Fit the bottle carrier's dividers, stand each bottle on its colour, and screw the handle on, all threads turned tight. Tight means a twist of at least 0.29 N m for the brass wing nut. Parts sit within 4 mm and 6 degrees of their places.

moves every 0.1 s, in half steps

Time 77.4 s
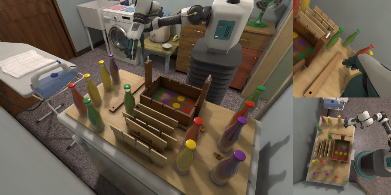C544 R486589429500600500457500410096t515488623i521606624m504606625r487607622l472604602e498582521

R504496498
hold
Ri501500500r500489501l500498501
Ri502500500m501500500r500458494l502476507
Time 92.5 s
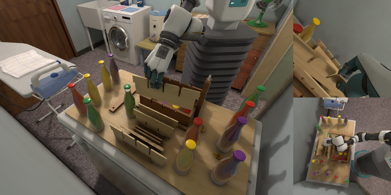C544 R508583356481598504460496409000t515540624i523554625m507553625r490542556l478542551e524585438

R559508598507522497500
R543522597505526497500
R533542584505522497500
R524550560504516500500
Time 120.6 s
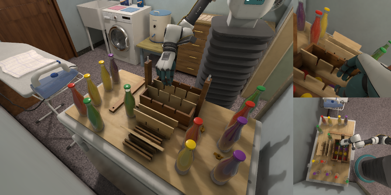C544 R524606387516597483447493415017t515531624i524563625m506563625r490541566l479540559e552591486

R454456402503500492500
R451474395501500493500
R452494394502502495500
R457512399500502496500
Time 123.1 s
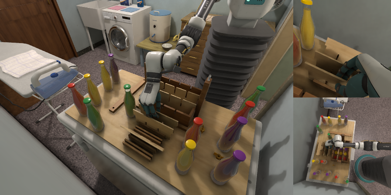C544 R507620350524596484445500417006t515535624i524557625m506556625r490540566l479540559e556575443

Rt500503500i500495500m500497501
R503496501499500498500t500503500i500495500m500496500
Rt499500500i500499500m500500499
Rt501516494i498493497m500493496r500500498l500500499
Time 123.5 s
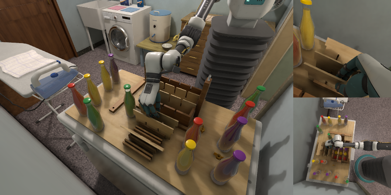C544 R507620350525595483445500417003t515536624i524554626m506554625r490540566l479540559e556575443

Rt504531485i496486493m499486492r500500497l500500497
Rt506540476i495481489m498481488
Ri495481490r500500497
Ri495480490m497481489r500500497l501500498
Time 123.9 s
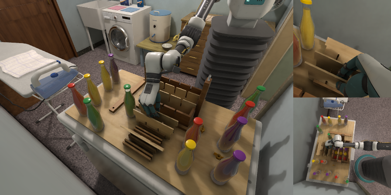C544 R507620350525595483445500417000t516540623i524553625m507553624r490540562l479540557e556575443

Rt506538478l501501498
Rr500500497l501501498
Rr500500497l500500498
hold
Rr500501498l500500498
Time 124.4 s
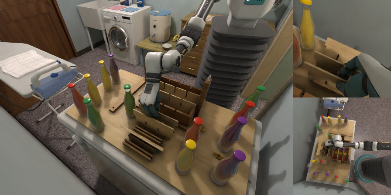C544 R507620350525595483445500417000t516539623i524553625m507553625r491540559l479540554e556575443

R503494505
hold
Rm498481488r499501499l500501499
hold
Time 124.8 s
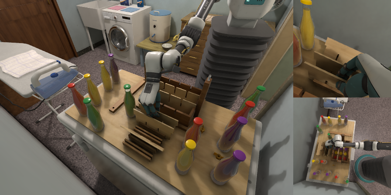C544 R507620350525595483445500417000t516539623i524553625m507553625r490541558l479541552e556575443

hold
R503482501r500501499l500501499
R503466501
R504440503500502500500
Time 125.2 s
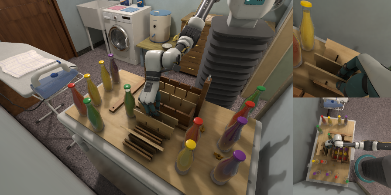C544 R507618350525595483445500417000t515539623i524553625m505553624r490542556l478542551e555575443

R504420505500506500500
R508400512500516500500
R510392522500528500500
R515398533500536500500
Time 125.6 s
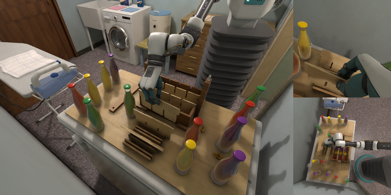C544 R507599352523595480436499423000t515540623i524553625m505553624r490542556l478542551e555576445

R516410539500538500500
R514430540498540501500
R512448541500540500500
R512464539500540500500
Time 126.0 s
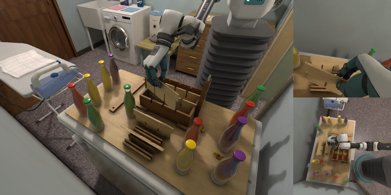C544 R509585360516595474417498444000t515540623i524553625m505553624r490542556l478542551e558579447

R511472537500540500500
R511484537500540500500
R509486538500540500500
R508490536502540499500
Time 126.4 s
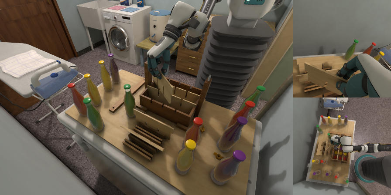C544 R511581367508595470405498470000t515540623i524553625m505553624r490542556l478542551e563582447

R508494536502540499500
R511498537500540500500
R511498537500538500500
R511500537500538500500
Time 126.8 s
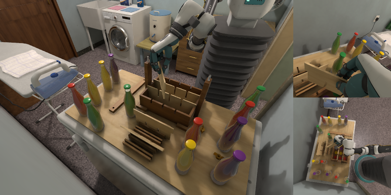C544 R512581374500595469400499498000t515540623i524553625m505553624r490542556l478542551e568584446

R510504535502540499500
R513510536502540499500i494479489r500501499
R513514536502540499500
R513518536502540499500
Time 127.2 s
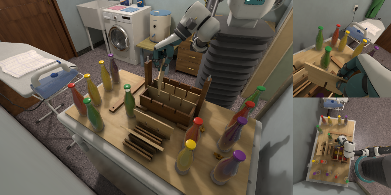C544 R513583382492595470403499526000t515540623i524553625m505553624r490543556l478542551e573586446

R513522536502540499500
R514526533502536499500
R512530530502532499500
R508528521500522500500
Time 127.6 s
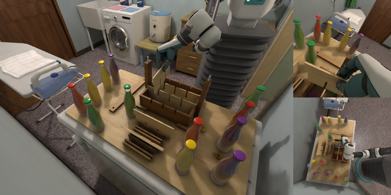C544 R515589389485595474413500550000t515540623i524553625m505553624r490543556l478542551e576588447

R505526511500512500500
R504514503
R503504501
hold
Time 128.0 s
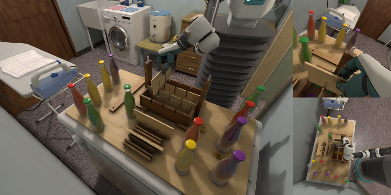C544 R515593390484596475416500555000t515540623i524553625m505553624r490543556l478542551e577589448

hold
hold
R504500500503502505500
R505504497504504509500
R506504499503502507500
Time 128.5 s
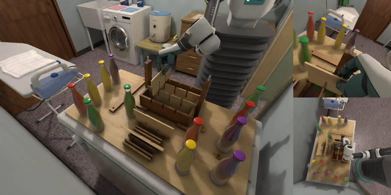C544 R515594389481595477417496556000t515540623i524553625m505553624r490543556l478542551e578589448

hold
hold
hold
R501506502499500503500
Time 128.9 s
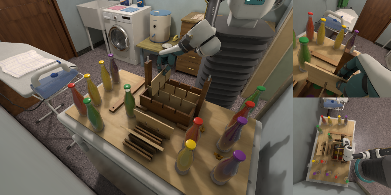C544 R515594389479595477417495556000t515540623i524553625m505553624r490543556l478542551e579589448

R501516502
R503524501499500503500
R503522501
R504514503
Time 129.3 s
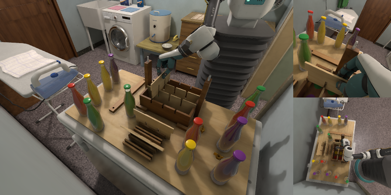C544 R515599390478595477417494556000t515540623i524553625m505553624r490543556l478542551e580591450

hold
hold
R502506499502500499500
R502518499505500497500
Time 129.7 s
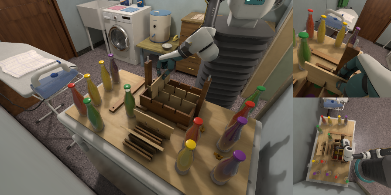C544 R515601389478595478417494556000t515540623i524553625m505553624r490543556l478542551e580591450

R503524501
R503522501
R503512501
Rt506537478i494478488
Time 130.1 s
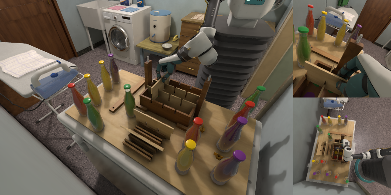C544 R515604390479595479417494556000t515540623i524553625m505553625r490543556l478542551e580592451

hold
hold
R504492498503500496500
R503486496506500495500
hold
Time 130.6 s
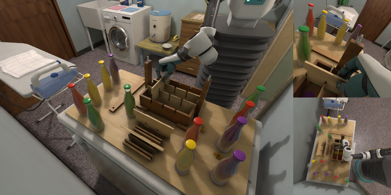C544 R515604389481596481417494555000t515539623i524553625m505553625r490543556l478542551e580591450

R503492501
R504500503
R504506503
hold
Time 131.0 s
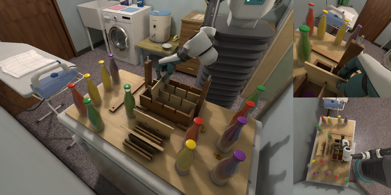C544 R515604389481596482417494555000t515539623i524553625m505553624r490543556l478542551e580591450

hold
hold
hold
R502490504495502503500
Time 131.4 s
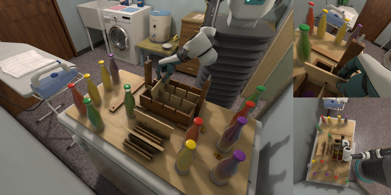C544 R515605389481596482417494555000t515539623i524553625m505553624r490543556l478542551e580591450

R503484505491502504500
R502486504
R501494502496500502500
R501502502
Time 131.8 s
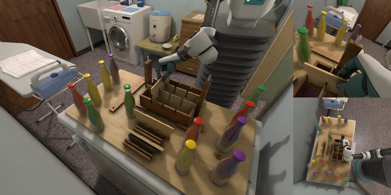C544 R515604389479595478418495556000t515539623i524553625m505553624r490543556l478542551e580591451

R501506502
R503504501
hold
hold
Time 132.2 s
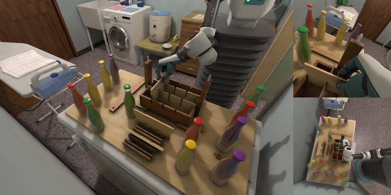C544 R515605389479595478418495556000t515539623i524553625m505553624r490543556l478542551e580592451

R504490503496500502500
R505484502494498505500
R505486502494498505500
R503496501
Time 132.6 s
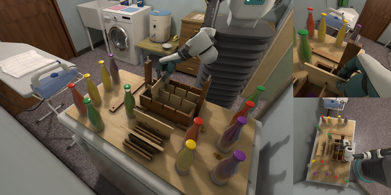C544 R515603390477594475417495556000t515539623i524553625m505553624r490543556l478542551e581593452

R503502501
R503506501
R503504501
hold
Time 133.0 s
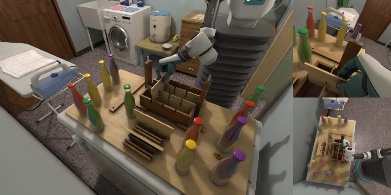C544 R515605389477594474417495556000t515539623i524553625m505553624r490543556l478542551e581593453

hold
hold
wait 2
R502498499
hold
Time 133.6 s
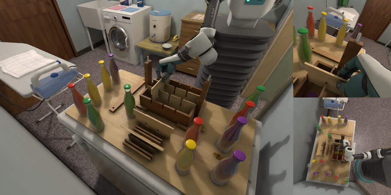C544 R515605389477594475417495556000t515539623i524553625m505553624r490543556l478542551e581593453

R502498499
hold
hold
R503512501
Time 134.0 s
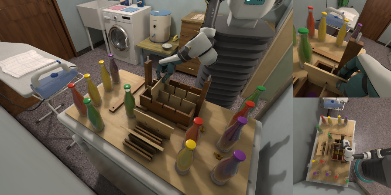C544 R515605389477594474417495556000t515539623i524553625m505553624r490543556l478542551e581593453

R503524501502502499500
R504522503
hold
Ri494477487m499482489
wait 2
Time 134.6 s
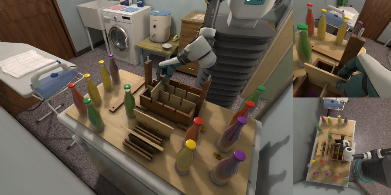C544 R515608389477594475418495556000t515539623i524553625m506553624r490543556l478542551e581593454

R504514503498498501500
R504522503496498502500
R504522503
hold
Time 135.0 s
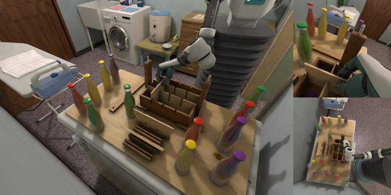C544 R515611389477594474417495556000t516539623i523553625m506553624r490543556l478542551e582594455

hold
hold
hold
R508500498499500503500
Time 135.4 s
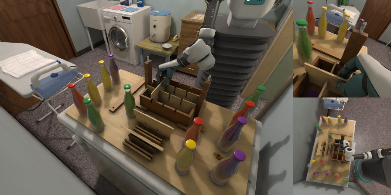C544 R515612390477594474417495556000t516539623i523553625m506553624r490543556l478542551e582594456

R510504498498500505500
R508508498t505537479m498483490
R506510499
R503508501
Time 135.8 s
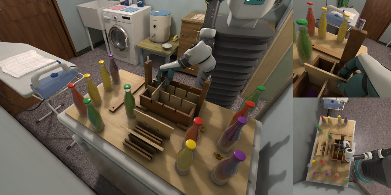C544 R516613389474593473417493556000t516540623i523553625m507553624r490543556l478542551e584595456

R499506503
R495504504
R492504506
R494504505
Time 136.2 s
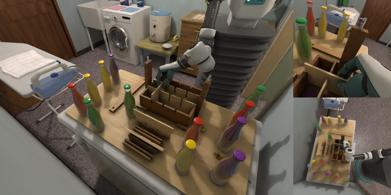C544 R515614390475593473417494556000t515539623i523553625m507553624r490543556l478542551e583595457

R496502502
R502502499
R505504497
R508502498
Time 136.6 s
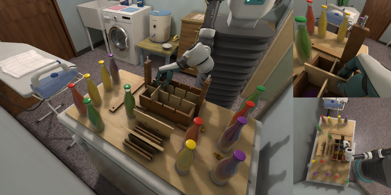C544 R515615390475593473417494556000t515539623i523553625m507553624r490543556l478542551e583595457

hold
hold
hold
R502506499
R500514500499500498500
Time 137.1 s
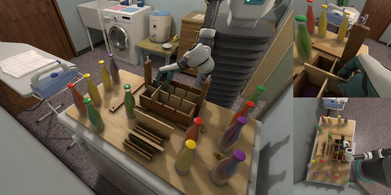C544 R515616390475593473417494556000t515539623i523553625m507553624r490543556l478542551e583595457

R500518500
R500516500
hold
hold
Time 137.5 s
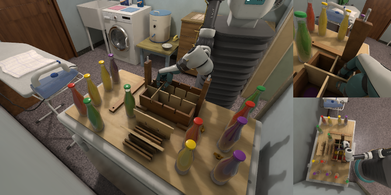C544 R515618390475593473417494556000t515539623i523553625m507553624r490543556l478542551e583595458

R502508499
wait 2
R502504499t502520492i497488495m499491496
R502500499t499500500i500499500m500499500
Rt500498500i500502500m500502500
R502498499t500496500i500504500m500504500
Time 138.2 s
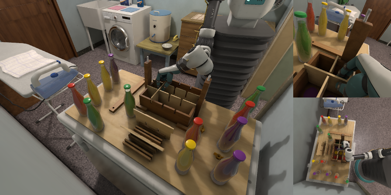C544 R515618390476593473417495556002t515537624i524554626m507554625r490543556l478542551e583595458

R502486499t500493500i501509500m500508500r500499502l500499501
R502468499500498500500t500493500i500509500m500509500r500498506l501498505
R501448497502492499500t500496501i500506500m500506501r500499504l500499503
R502440495504484498500r500497504l501498506
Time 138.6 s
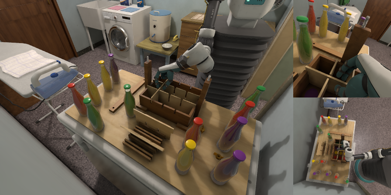C544 R515614389477593473416495554017t515530624i524563625m507563625r490541560l479540554e582595457

R501444488505474497500r500499505
R499458485508468494500
R499468483511464495500l500500502
R498474481509462496500r500500502
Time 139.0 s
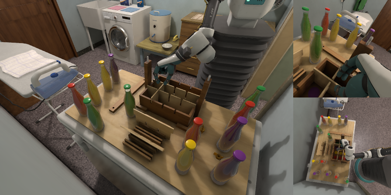C544 R515605386485596474406495535017t515531625i524563625m507563625r490540565l479539558e579593455

R498478481507460497500r500500501l500500501
R497478484505462497500
R495478485505462497500
R495480485504462498500
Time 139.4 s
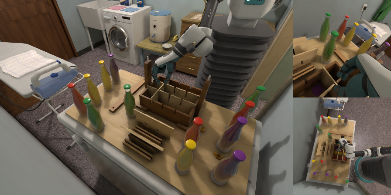C544 R514601383495597476400496508017t515531625i524563625m507563625r490540566l479539559e575592455

R491482486501460497500
R491484486499460498500
R490484487499462498500
R488486488499462498500
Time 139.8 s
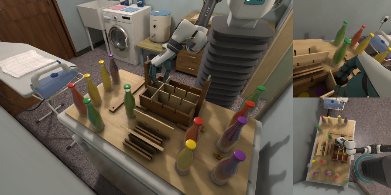C544 R512599379503597477402498479017t515531625i524563625m507563625r490540566l479539559e568591458

R486486489498462496500
R483488488496460497500
R481490489496460497500
R481490491496462497500
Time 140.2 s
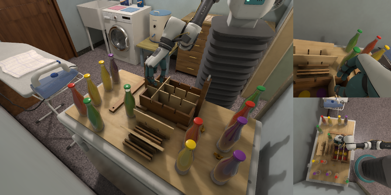C544 R508597377511597478412500453017t515531625i524563625m507563625r490540566l479539559e557588463

R479490492496462497500
R479492492496462497500
R479492492496464497500
R481492493496470497500
